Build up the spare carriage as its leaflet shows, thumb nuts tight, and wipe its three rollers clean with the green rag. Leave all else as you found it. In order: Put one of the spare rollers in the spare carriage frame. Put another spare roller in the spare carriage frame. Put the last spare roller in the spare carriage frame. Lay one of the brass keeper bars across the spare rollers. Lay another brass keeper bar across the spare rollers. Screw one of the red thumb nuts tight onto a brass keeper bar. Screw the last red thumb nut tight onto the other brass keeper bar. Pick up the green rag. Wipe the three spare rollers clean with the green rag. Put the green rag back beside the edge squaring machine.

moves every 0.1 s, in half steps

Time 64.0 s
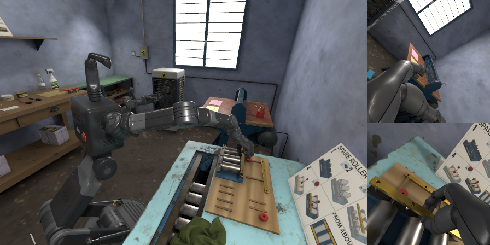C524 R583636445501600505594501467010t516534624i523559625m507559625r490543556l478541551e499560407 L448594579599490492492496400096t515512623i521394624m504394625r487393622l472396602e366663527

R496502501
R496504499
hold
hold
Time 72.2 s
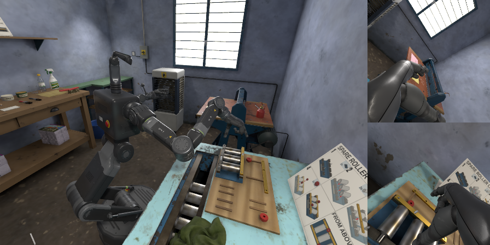C524 R573613461513599495598486484072t515488623i515606624m506544574r490541566l478539560e498605414 L461593617599490492492496400096t515512623i521394624m504394625r487393622l472396602e380663564

hold
hold
hold
hold
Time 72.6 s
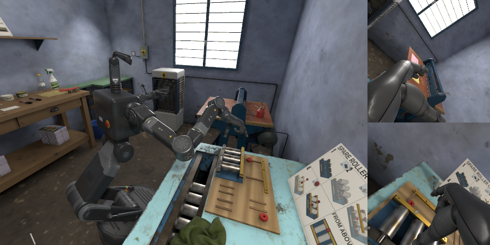C524 R574613461513599495598486484072t515488623i515606624m506544574r490541566l478539560e498604413 L461594618599490492492496400096t515512623i521394624m504394625r487393622l472396602e380663565

hold
hold
hold
R516506486504502501500t500505502i499489502
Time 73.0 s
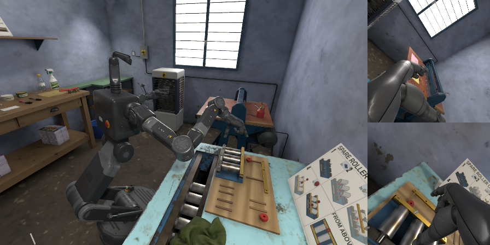C524 R574613461513599495598486484072t515488623i515606624m506544574r490541566l478539560e498604413 L461594618599490492492496400096t515512623i521394624m504394625r487393622l472396602e380663565

R536514467508504501500t500511501i499484500
R557526446514508502500t500511501i500485497
R570530432519510504500t500511500i500489490
R577534425519510504500i501488484
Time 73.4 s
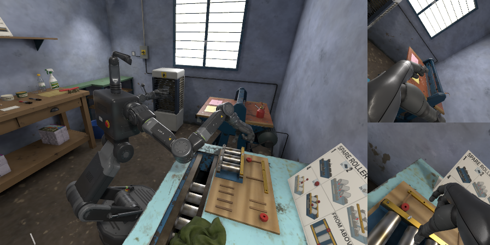C524 R584618451511599504597491478050t515500626i515586621m506544574r490541566l478539560e498608415 L461594618599490492492496400096t515512623i521394624m504394625r487393622l472396602e380663565

R579534425519510504500i501489487
R581536425521510503500t500501497i502490493
R581536425520510501500t500505493i501491498
R570546434516510500500t501511485i501495500
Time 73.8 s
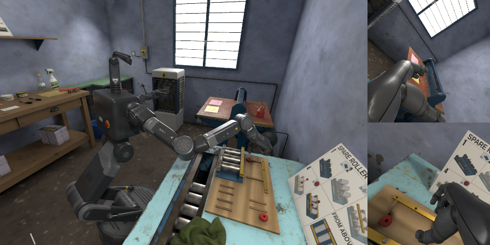C524 R601626436508598518596498471037t515506622i517572608m506544574r490541566l478539560e501605417 L461593618599490492492496400096t515512623i521394624m504394625r487393622l472396602e380663565

R557558446514510500500t501511484i501496500
R532560469t501510489
R513548488t501509495i500498500
R502526498
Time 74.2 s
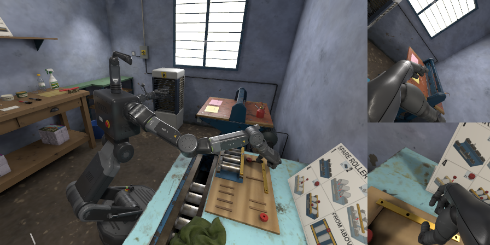C524 R609637428508597525595501467023t516518607i518568608m506544574r490541566l478539560e504607423 L461594618599490492492496400096t515512623i521394624m504394625r487393622l472396602e380663565

R498506500t500502499i500496498m500500499r500500499l501500499
Rt500498500i500500499m501500500r500499500l501500500
Rt500502500i500501500m500500501
Rt501504500m500500501
